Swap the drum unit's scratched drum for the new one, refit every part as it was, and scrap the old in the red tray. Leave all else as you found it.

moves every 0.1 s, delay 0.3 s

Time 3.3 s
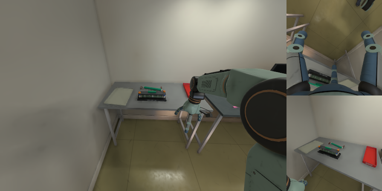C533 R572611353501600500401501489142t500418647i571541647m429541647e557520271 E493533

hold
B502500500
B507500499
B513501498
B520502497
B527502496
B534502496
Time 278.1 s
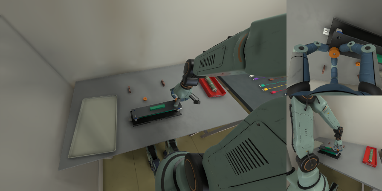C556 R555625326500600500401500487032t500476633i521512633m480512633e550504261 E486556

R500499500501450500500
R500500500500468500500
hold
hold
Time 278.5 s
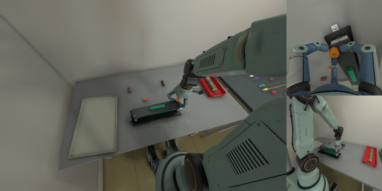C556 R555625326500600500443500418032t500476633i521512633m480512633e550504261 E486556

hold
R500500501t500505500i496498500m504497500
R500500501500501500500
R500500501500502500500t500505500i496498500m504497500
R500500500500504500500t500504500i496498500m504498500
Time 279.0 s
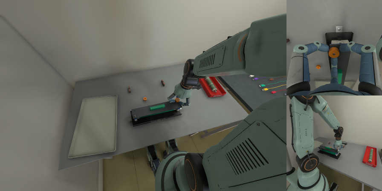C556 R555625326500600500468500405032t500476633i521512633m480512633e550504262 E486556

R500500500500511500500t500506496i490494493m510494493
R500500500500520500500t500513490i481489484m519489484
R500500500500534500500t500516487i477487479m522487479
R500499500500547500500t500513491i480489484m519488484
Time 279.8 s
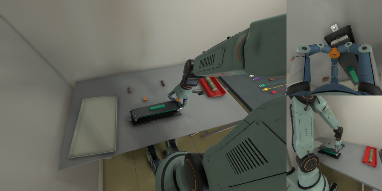C556 R555625326500600500425500434019t500483631i516508631m485510631e550504262 E486556

R500498501500554500500
R501499501500553500500m514490489
R501499501500553500500i484494490
R501499501499553501500t500509494m513491490
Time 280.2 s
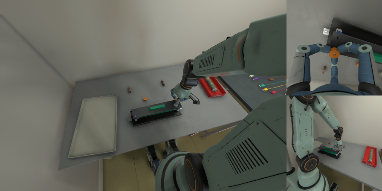C556 R555625326500600500400500509020t500483631i516508631m485509631e550504262 E486556

R501499501499553501500i485494490
R501499501500553500500
R501499501500554500500
R501499500500554500500
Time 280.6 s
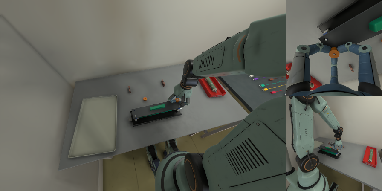C556 R555625326500600500438500578020t500482631i516509632m485509631e550504262 E486556

R501499500500554500500
R501499500500554501500
R501499500499554501500
R501499500499554500500
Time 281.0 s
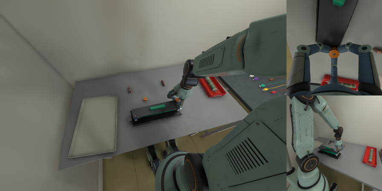C556 R555625326500600500513500599020t500482631i516509632m485509631e550504262 E486556

R501499500500553500500
R501499500500555500500
R501499500500554500500
R500499500500554500500
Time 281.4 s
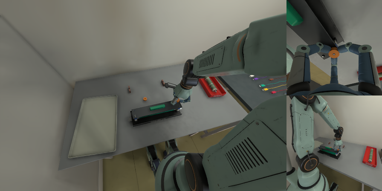C556 R555625326500600500581500559020t500482631i516509632m484509631e550504262 E486556

R500499500500553500500
R500499500499553501500
R500499500499553501500
R500499500500554500500
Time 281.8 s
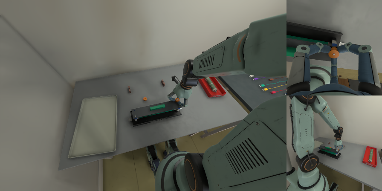C556 R555625326500600500598500481020t500482631i516509631m484508631e550504262 E486556

R500499500500553500500
R500499500500549500500
R500499501499532500500
hold
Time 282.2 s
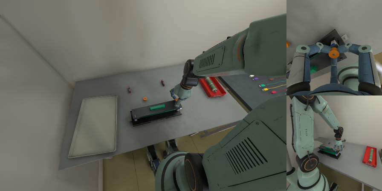C556 R555625326500600500553500415020t500482631i515509631m484509631e550504262 E486556

R500499501500502500500
hold
hold
R500499500500499500500t500507496i489495493m511493493
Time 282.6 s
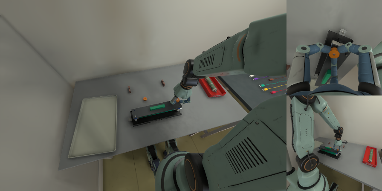C556 R555625326500600500509500400020t500482631i515509631m484509631e550504262 E486556

R500499500500498500500t500502499i496498498m504497498
R500499501500498500500t500499500i501500500m499500500
R500499501500494500500t500497500i502501500m498502500
R500500500500475500500t500496499i503502499m497502499
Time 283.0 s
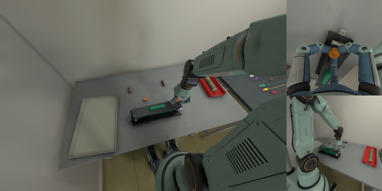C556 R555625326500600500509500400020t500482631i515509632m484509632e550504262 E486556

R500500500500455500500i502501499
R500500500500446500500t500498500
R500500500501446500500t500499501i501501501m499501501
R500500500501444500500t500499501i501501501
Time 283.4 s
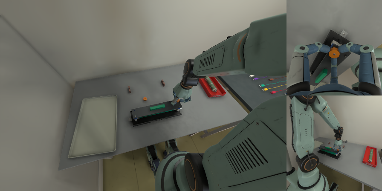C556 R555625326500600500535500406027t500479631i518510631m481510632e550504262 E486556

R500500500500445500500t500499501
R500500500500444500500i501501501
R500500500501444500500
R500500500501446500500
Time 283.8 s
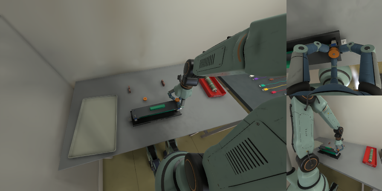C556 R555625326500600500593500462030t500477632i519511632m479511632e550504262 E486556

R500500500500445500500
R500500500500445500500
R500500500500445500500
R500500500501445500500
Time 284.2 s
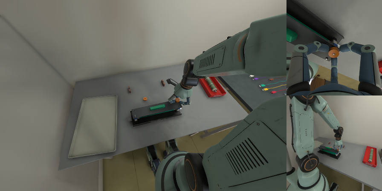C556 R555625326500600500590500544031t500476632i520512633m479512632e550504262 E486556

R500500500501445500500
R500499500500444499500
R500499500500445499500
R500500500500445500500
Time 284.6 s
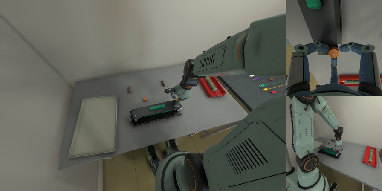C556 R555625326499600500529500596031t500476632i520512633m479512632e550504262 E486556

R500500500500445500500
R500500500500445500500
R500500500501444500500
R500500500501445500500
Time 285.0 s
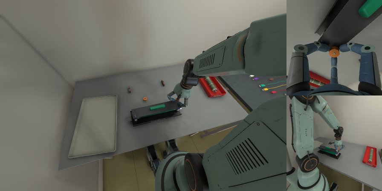C556 R555625326500600500449500586031t500476632i520512633m479512632e550504262 E486556

R500500500500446500500
R500500500500445500500
R500500500500444500500
R500500500501444499500
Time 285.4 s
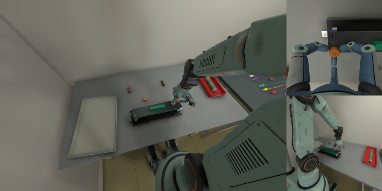C556 R555625326500600500402500520031t500476632i520512633m479512632e550504262 E486556

R500500500501445500500
R500500500500445500500
R500500500500448500500
R500500500501467500500
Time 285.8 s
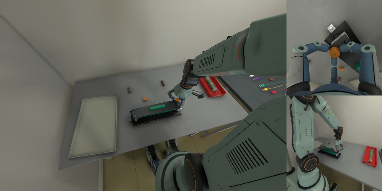C556 R555625326500600500420500440031t500476632i520512633m479512632e550504262 E486556

hold
hold
hold
Rt500505500i496497500m504498500
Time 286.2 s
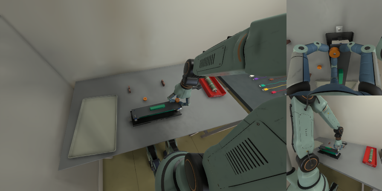C556 R555625326500600500468500405031t500476632i520512633m479512632e550504262 E486556

R500500499500501500500
R500500499500502500500t500505500i496497500m504498500
R500500500500504500500t500501500i497498500m501500500
R500500500499511500500t500504497i492496495m508496495
R500500500499520500500t500510493i486492489m515491489
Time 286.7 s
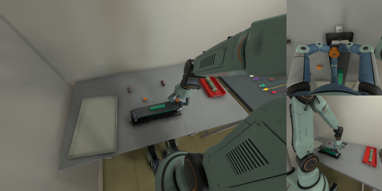C556 R555625326500600500467500406024t500480633i517510633m482510633e550504261 E486556

R500500500500533500500t500512491i483491486m517489486
R500499500500545500500t500510493i485492488m515491489
R500499500500551500500t500510494i485493489
R500499500500553500500t500511493i484492488m515490488
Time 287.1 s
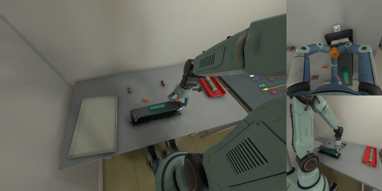C556 R555625326500600500446499416020t500482631i516508632m484510632e550504262 E486556

R500499500500553500500t500512493i482492487m516489487
R500499500499552500500
R500499500499551500500t500511493m516489488
R500499500500552500500i483493488m515489488
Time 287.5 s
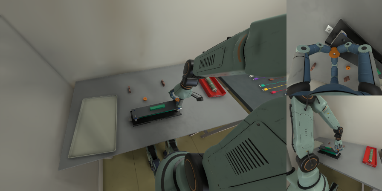C556 R555625326500600500403500477020t500482631i516507631m485510631e550504262 E486556

R500499501500552500500t500510494m514489489
R500499501500551501500i484494489
R500499501500551501500m513490490
R500499500500552500500t500510494
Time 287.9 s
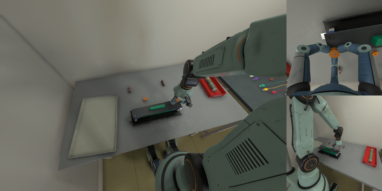C556 R555625326500600500415500552020t500482631i516508631m485510631e550504262 E486556

R501499500499552500500
R501499501499551501500
R501499501500552500500
R501499500500553500500i485494490
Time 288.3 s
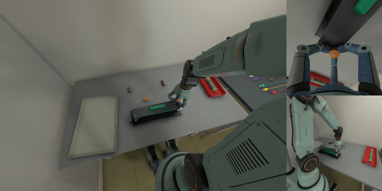C556 R555625326500600500476500597020t500482631i515508631m484509631e550504262 E486556

R501499500500552500500
R501499500500551500500t500509494i484495490m512490490
R501499500500552501500i484496490m511489491
R501499500500553501500
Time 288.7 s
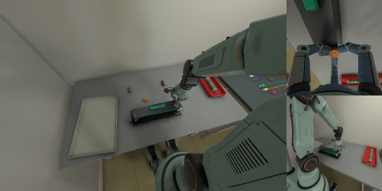C556 R555625326500600500552500586020t500482631i516507631m485510631e550504262 E486556

R501499500500552500500
R500499500500549500500i483499490
R500499499500530500500
R500499499500511500500i483502491m508486491
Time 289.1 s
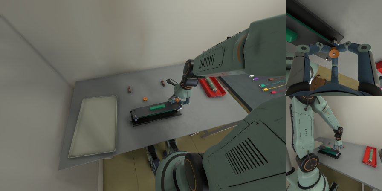C556 R555625326500600500597500524020t500482631i517505631m486510631e550504262 E486556

hold
Rt500508495i482503491m507484491
Rt500506497i487499493m508491494
Rt500502499i495500498m502496498
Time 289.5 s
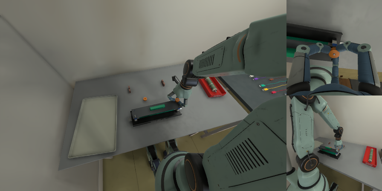C556 R555625326500600500599500488019t500482631i517504631m487512631e550504262 E486556

Rt500499500i501500500m499501500
Rt500497500i502502500m497501500
R501499500t500495500i503503500m495502500
Rt500494500i504506500m493501500
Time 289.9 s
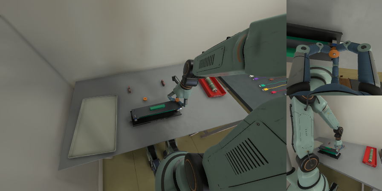C556 R555625326500600500599500488021t500482631i518503632m487513631e550504262 E486556

Rt500496501i504507500m494500501
Ri501506501m496499501
hold
R499498500m499499501
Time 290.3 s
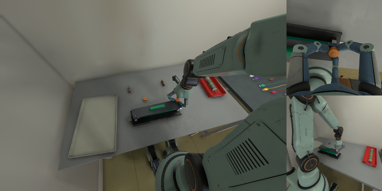C556 R555625326500600500599500488031t500476631i522507632m481514631e550504262 E486556

R499489500
R499481500500497500500
R492480502500484500500
R482483505500470500500
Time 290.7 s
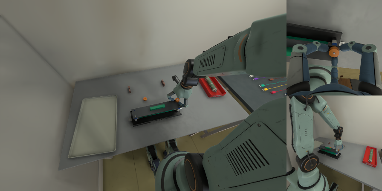C556 R555624326500600500599500488035t500475632i522512633m478513633e550503261 E486556

R473490508500461500500
R468497510500457500500
R465503510500454500500
R465507510500455500500
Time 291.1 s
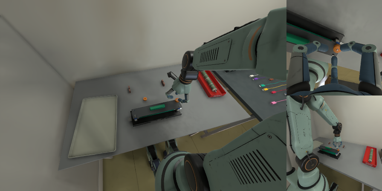C556 R550616328500600500598500519035t500475632i522512633m478513633e549502256 E486556

R465508510500455501500
R466510509500455501500
R467512509500455501500
R467514510500455501500
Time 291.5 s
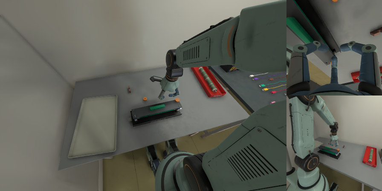C556 R535618332501600500564499577035t500475632i522512633m478513633e549504262 E486556

R468516510500455500500
R469518509501454500500
R471521508501454501500
R474524507500455501500
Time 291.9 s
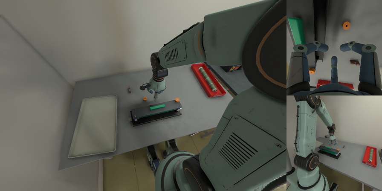C556 R520623337500600500501500600034t500475632i522512633m478513633e545507271 E486556

R481525505500461501500
R490522503500469500500
R496513501501482500500
hold
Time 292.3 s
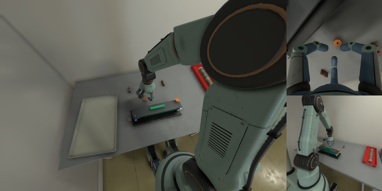C556 R508633340500600500438501578034t500475632i522512633m478513633e539512281 E486556

R500500500500499501500
hold
hold
R500508500
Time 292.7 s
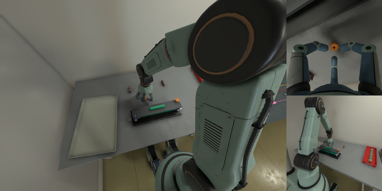C556 R506638341500600500422500562034t500475632i522512633m478513633e536514285 E486556

R500515500
R501516500
R501512500
R500506499
